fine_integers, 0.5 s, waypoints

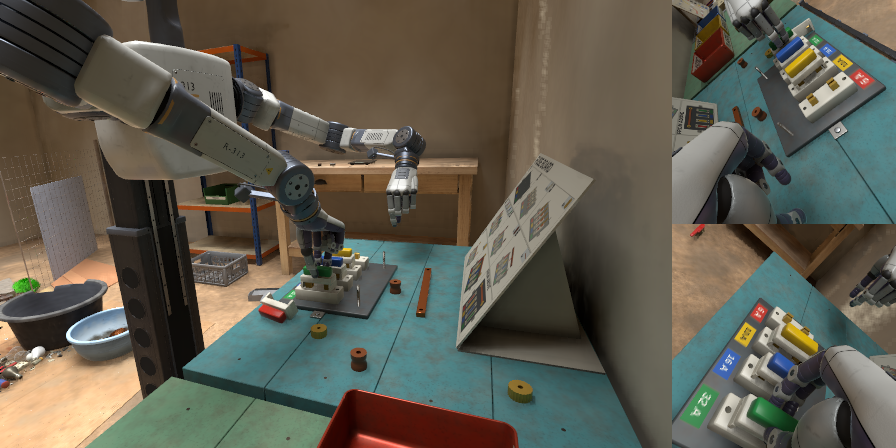R 430 -78 875, 3 2 -100, 2 100 2, 12, tips 16 32 124, 24 59 126, 7 60 125, -10 43 56, -22 41 51. L 509 243 898, 0 0 -100, -3 100 0, 13, tips 15 -27 125, 15 -67 125, 6 -43 74, -10 -40 66, -21 -39 60. Base. Camera 734 -684 1138, -38 89 -25, 92 38 -5
43008,-7760,87468,267,31071,282,1215,1565,3237,12418,2441,5918,12555,690,5984,12506,-999,4313,5579,-2198,4142,5078,50916,24334,89777,435,-31413,10,1281,1474,-2714,12460,1538,-6664,12513,618,-4326,7370,-985,-4028,6623,-2150,-3884,5964,0,0,0

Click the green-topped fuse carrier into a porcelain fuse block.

43027,-7787,86269,263,31079,267,0,1840,5295,11700,2203,4777,12146,568,5100,12156,-1010,4337,5567,-2167,4141,5070,50924,24321,89773,433,-31410,9,1259,1484,-2732,12472,1526,-6632,12506,617,-4347,7317,-988,-4036,6536,-2129,-3879,5971,2,-10,0
